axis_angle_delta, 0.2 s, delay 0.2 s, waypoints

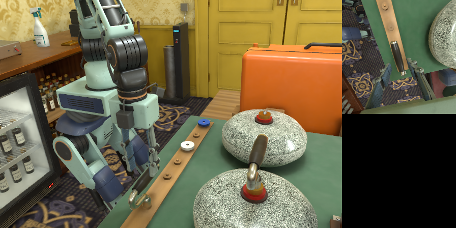R 368 -333 905, 0 0 -100, 100 0 0, 51. Base. Camera 697 -828 1325, -39 81 -44, 91 41 -6

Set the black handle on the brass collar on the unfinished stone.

position: 0.0 0.2 -2.2; rotation: 0.18 0.73 -0.66 0.5
base: 0.0 0.0 0.0
